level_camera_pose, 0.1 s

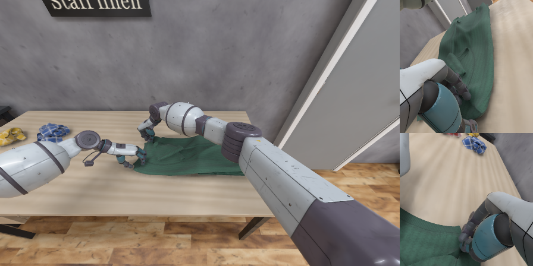R -315 610 595, 4 100 -2, -95 4 31, 0, tips 22 54 151, 30 65 153, 7 65 153. L -351 622 422, 7 100 2, -91 7 -41, 41, tips 22 -27 153, 30 -89 155, 5 -89 154. Base. Head 0 43. Camera 1451, 0 68 73, 100 0 0
R421653399504600498405504531000t500500500i500500500m500500500 L412655355507600502409507459041t500500500i500500500m500500500 B500500500 E500500

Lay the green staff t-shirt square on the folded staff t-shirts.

Rt504531484i499479489m500491496 L413658356508600503409509459041i501499500
